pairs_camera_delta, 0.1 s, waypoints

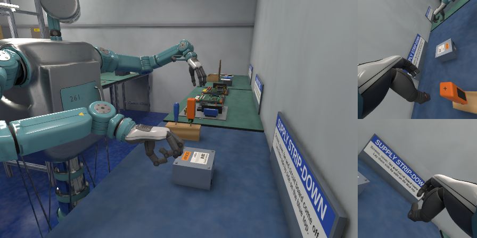R -17 116 580, 48 85 20, 85 -41 -32, 11, tips 17 27 106, 18 63 107, 6 43 74. L 98 -182 1104, 16 96 22, -39 -14 91, 64, tips 15 -8 125, 21 -87 125, 4 -86 125. Base. Camera 500, 2 -94 -33

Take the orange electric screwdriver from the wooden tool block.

R: position x=+0 y=+0 z=-1 rotation rx=-0.9 ry=-0.2 rz=+0.2 grip=+3 thumb thumb_x=+0 thumb_y=+0 thumb_z=+0 index index_x=+0 index_y=+1 index_z=+1 middle middle_x=+0 middle_y=+0 middle_z=+1 | L: position x=-6 y=+10 z=+5 rotation rx=+1.6 ry=+6.6 rz=+4.1 grip=+1 thumb thumb_x=+0 thumb_y=+1 thumb_z=+0 index index_x=+0 index_y=-1 index_z=+0 middle middle_x=+0 middle_y=+1 middle_z=+0 | base forward=+0 left=+0 turn_left=+0.0
